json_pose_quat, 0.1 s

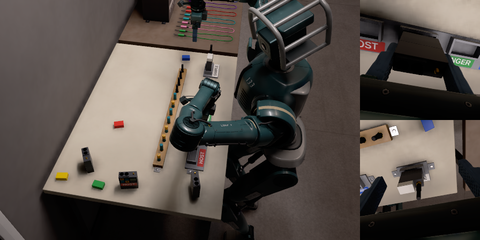R 379 -409 1055, 0 0 -100, 0 -100 0, 110. L 291 81 961, 13 -6 -99, 0 -100 6, 65. Base. Camera 217 989 1995, 11 -65 -75, -98 -18 1
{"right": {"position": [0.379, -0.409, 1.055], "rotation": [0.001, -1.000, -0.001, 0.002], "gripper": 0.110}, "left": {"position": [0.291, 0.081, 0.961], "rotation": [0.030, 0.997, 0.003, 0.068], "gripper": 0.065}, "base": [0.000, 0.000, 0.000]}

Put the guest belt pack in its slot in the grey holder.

{"right": {"position": [0.379, -0.409, 1.056]}, "left": {"position": [0.291, 0.081, 0.953], "gripper": 0.056}}
